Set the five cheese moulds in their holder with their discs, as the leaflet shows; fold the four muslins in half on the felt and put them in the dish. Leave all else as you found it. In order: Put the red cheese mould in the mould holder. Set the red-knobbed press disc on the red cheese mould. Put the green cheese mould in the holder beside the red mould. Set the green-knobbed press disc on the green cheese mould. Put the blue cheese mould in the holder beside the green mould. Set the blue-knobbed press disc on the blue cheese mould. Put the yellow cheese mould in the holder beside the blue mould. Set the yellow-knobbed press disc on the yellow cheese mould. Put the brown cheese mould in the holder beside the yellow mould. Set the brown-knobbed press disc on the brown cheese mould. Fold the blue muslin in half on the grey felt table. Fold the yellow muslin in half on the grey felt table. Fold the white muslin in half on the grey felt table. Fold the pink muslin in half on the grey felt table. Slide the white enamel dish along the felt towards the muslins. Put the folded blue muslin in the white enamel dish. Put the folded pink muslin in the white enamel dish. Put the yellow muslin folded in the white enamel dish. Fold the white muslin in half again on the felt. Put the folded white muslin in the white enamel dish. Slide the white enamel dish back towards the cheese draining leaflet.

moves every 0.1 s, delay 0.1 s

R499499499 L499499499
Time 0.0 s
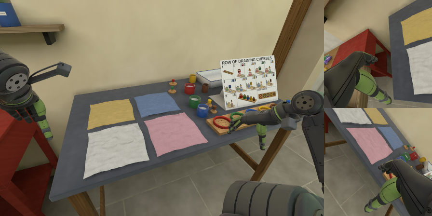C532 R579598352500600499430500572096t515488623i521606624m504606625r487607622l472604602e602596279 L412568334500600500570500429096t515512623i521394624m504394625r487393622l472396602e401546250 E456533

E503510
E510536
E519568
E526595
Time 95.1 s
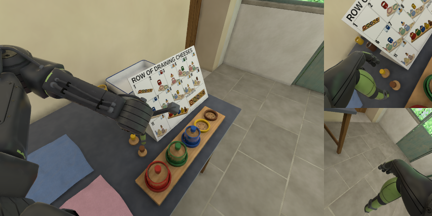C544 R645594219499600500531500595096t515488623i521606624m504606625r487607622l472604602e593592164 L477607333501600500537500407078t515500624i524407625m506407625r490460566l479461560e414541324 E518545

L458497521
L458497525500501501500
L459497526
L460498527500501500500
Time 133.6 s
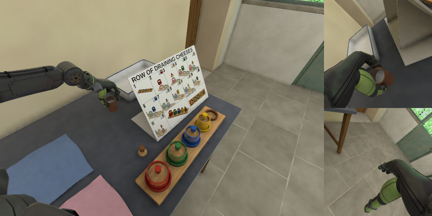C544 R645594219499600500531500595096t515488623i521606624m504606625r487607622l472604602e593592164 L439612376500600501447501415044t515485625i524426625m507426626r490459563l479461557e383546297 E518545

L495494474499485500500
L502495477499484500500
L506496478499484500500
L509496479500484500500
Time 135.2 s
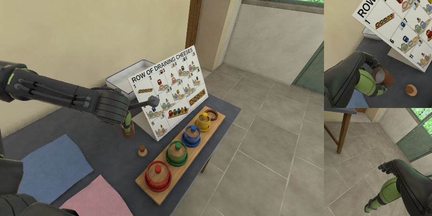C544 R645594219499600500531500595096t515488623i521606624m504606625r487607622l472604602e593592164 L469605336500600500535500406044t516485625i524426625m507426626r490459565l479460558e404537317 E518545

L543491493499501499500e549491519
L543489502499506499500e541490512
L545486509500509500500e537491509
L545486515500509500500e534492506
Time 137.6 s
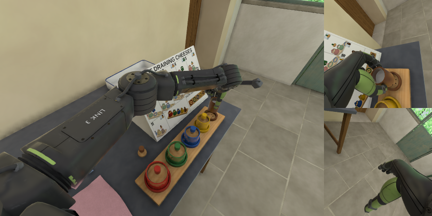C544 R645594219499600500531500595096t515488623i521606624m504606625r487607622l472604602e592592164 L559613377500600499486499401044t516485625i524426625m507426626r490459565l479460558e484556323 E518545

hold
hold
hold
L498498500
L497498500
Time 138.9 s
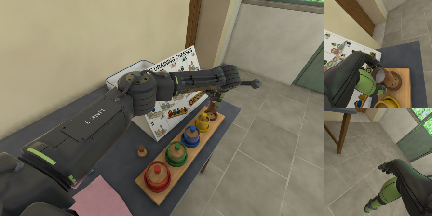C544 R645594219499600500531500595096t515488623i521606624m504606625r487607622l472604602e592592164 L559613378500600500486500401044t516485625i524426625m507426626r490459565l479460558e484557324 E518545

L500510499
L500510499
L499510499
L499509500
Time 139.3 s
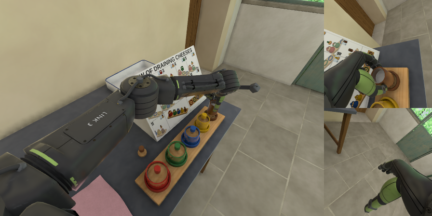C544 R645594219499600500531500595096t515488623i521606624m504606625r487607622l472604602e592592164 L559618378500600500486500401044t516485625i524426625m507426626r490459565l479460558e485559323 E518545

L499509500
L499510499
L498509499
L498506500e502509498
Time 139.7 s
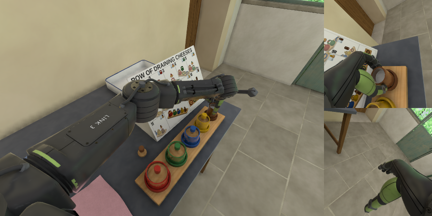C544 R645594219499600500531500595096t515488623i521606624m504606625r487607622l472604602e592592164 L559623378500600500486500401044t516485625i524426625m507426626r490459565l479460558e486562322 E518545

L499503500
hold
L499499499
hold
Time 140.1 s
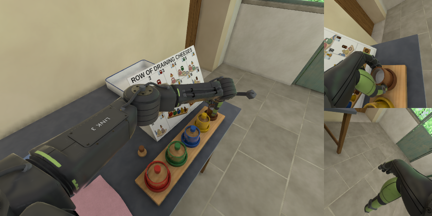C544 R645594219499600500531500595096t515488623i521606624m504606625r487607622l472604602e592592164 L559625378500600500486500401044t515485625i524426625m507426626r490459565l479460558e486564322 E518545

hold
Lt500499500i499500500
Lt500501500i500500501m500500501
Lt500502500i500498500m500498500
Lt500504500i500496500m500495500
Lt500510500i500488499m500487499
Lt500506500l500500501
Li500493500r500500501
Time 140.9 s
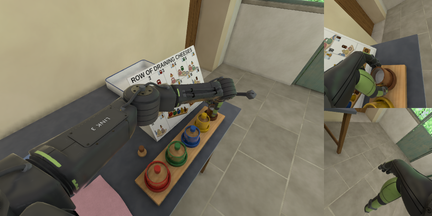C544 R645594219499600500531500595096t515488623i521606624m504606625r487607622l472604602e592592164 L559625378500600500486500401059t515492625i524418625m507417626r490459565l479460558e486564322 E518545

Lm500498499
hold
Lm500501500
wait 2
L499494500
L499485500
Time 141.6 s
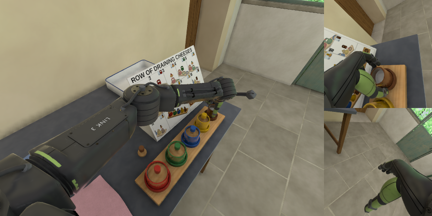C544 R645594219499600500531500595096t515488623i521606624m504606625r487607622l472604602e592592164 L559625378500600500486500401064t515493625i524414626m507414625r490459566l479460559e486564322 E518545

L499474499
L498464499
L498462499
L499469499
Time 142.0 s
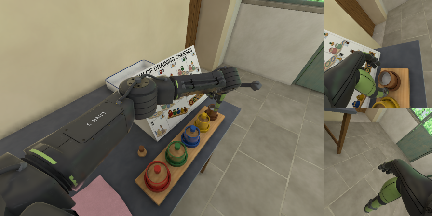C544 R645594219499600500531500595096t515488623i521606624m504606625r487607622l472604602e592592164 L559613378500600500486500401064t515493625i524414626m507414625r490459566l479460559e484559323 E518545

L499481500
L499491500
hold
hold
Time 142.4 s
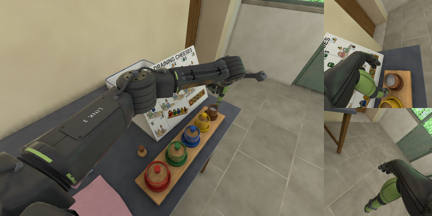C544 R645594219499600500531500595096t515488623i521606624m504606625r487607622l472604602e592592164 L559606378500600500486500401064t515493625i524414626m507414625r490459566l479460559e484555324 E518545

hold
hold
L499500499
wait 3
L492498492500498500500t500497500i500504500m500505500
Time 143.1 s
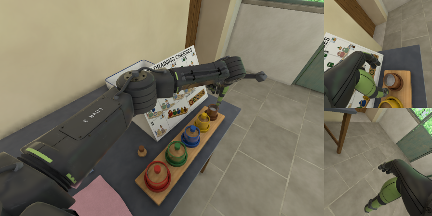C544 R645594219499600500531500595096t515488623i521606624m504606625r487607622l472604602e592592164 L559606378500600500486500401064t515493625i524414626m507414625r490459566l479460559e484555324 E518545

L483496484500496500500
L473495477500493500500t500497500i500505500m500505500e471494512
L466495472500491500500t500497500i500504500m500503500
L463495469500491500500t500497500
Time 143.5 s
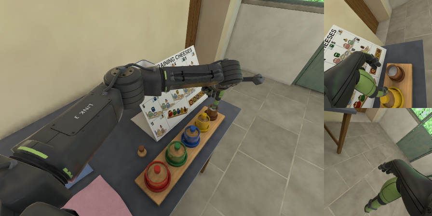C544 R645594219499600500531500595096t515488623i521606624m504606625r487607622l472604602e592592164 L551605370500600500494500400057t515490625i524419626m507419625r490459566l479460559e476555327 E518545

L462496470499491500500t500497500
L462497471499490500500t499500500l500501500
L462498473499490501500t500496500i500503500m500503500r500500499e475499504
Re501500500 L461498473499490501500t500498500i500500499m499500500r500501500e475498503
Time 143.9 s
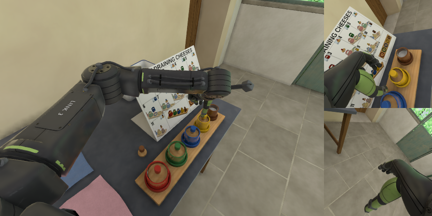C544 R645594219499600500531500595096t515488623i521606624m504606625r487607622l472604602e592592164 L536604357501600501508501400053t515488625i524421626m507420625r490459566l478461559e462555331 E518545

L460499475499490500500t500495499i500502499m500502499e474496503
Re501502500 L458501476499488501500t500500499i500498500m500499500e475490502
L457500477500487501500e478478500
L456501479500486500500t500502500e477470499
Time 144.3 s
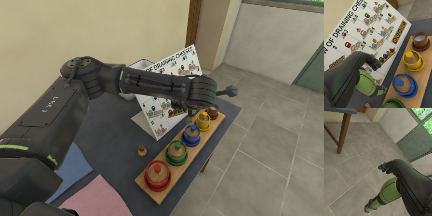C544 R645593219499600500531500595096t515488623i521606624m504606625r487607622l472604602e593592164 L519603347500600501524501403048t515485624i524421625m506422625r490460566l478461559e450552333 E518545

L454505479499486501500e478470497
L456503481499486501500e481467495
L457506482499486501500e483472494
L459507483499487500500e480485495
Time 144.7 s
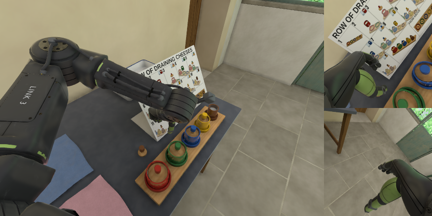C544 R645594219499600500531500595096t515488623i521606624m504606625r487607622l472604602e593592164 L500605338500600501543501410050t515486624i524420625m506421625r490460566l478461559e441539331 E518545

L461511484499489500500e480500496
L464521486499491500500
L468529488499492500500
L476528491500494501500
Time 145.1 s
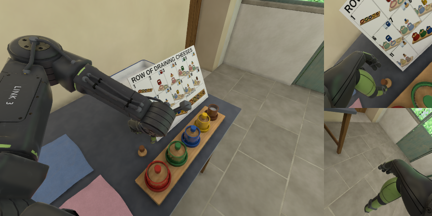C544 R645594219499600500531500595096t515488623i521606624m504606625r487607622l472604602e593592164 L485613331501600500556500417050t515486624i524420625m506421625r490460566l478461559e431538330 E518545

L483521494500496501500
L491511497
L497503499
hold
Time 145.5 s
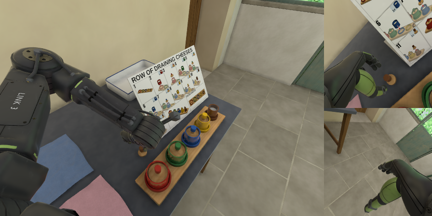C544 R645594219499600500531500595096t515488623i521606624m504606625r487607622l472604602e593592164 L479620328500600500560500420050t515486624i524420625m506421625r490460566l478461559e428544329 E518545

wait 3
L499500501
L500500502
hold
hold
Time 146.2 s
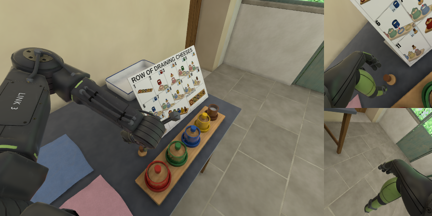C544 R645594219499600500531500595096t515488623i521606624m504606625r487607622l472604602e593592164 L479620329500600500560500420050t515486624i524420625m506421625r490460566l478461559e428544329 E518545

hold
L499504500
L499508500
L499512501
L499514501
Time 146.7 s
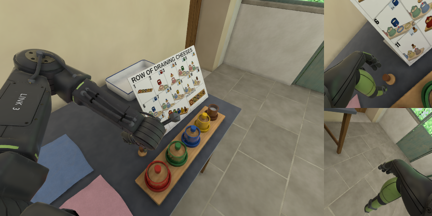C544 R645594219499600500531500595096t515488623i521606624m504606625r487607622l472604602e593592164 L479622329500600500560500420050t515486624i524420625m506421625r490460566l478461559e428546330 E518545

L499517501e504506502
L499516501
L500513500
L500509500
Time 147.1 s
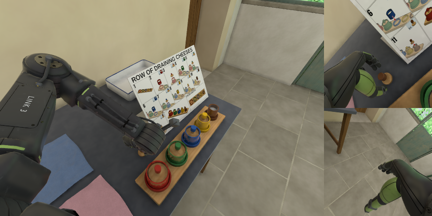C544 R645594219499600500531500595096t515488623i521606624m504606625r487607622l472604602e593592164 L479629329500600500560500420050t515486624i524420625m506421625r490460566l478461559e430549330 E518545

L499505500
hold
hold
hold
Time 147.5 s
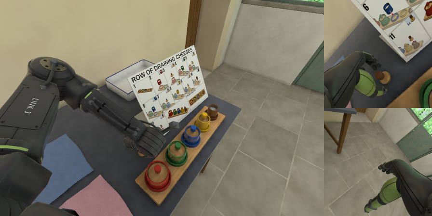C544 R645594219499600500531500595096t515488623i521606624m504606625r487607622l472604602e593592164 L479631329500600500560500420050t515486624i524420625m506421625r490460566l478461559e430551330 E518545

Lt500488500i500512500m500512500
hold
Lt500488500i500512500m500512500
Lt500490500
Li500505500m500505500
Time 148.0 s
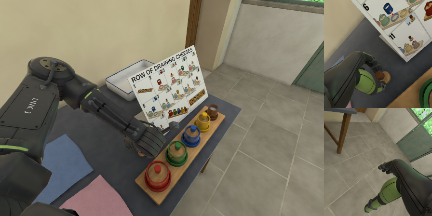C544 R645594219499600500531500595096t515488623i521606624m504606625r487607622l472604602e593592164 L479631329500600500560500420028t515475624i524432625m506433625r490460566l478461559e430551330 E518545

Lt500497500i500505500m500504500
Lt500501500i500501500m500501500
Lt500496499i500502499m500502499r500499499
Lt501491497i499504498m500504498r500500497l501499498
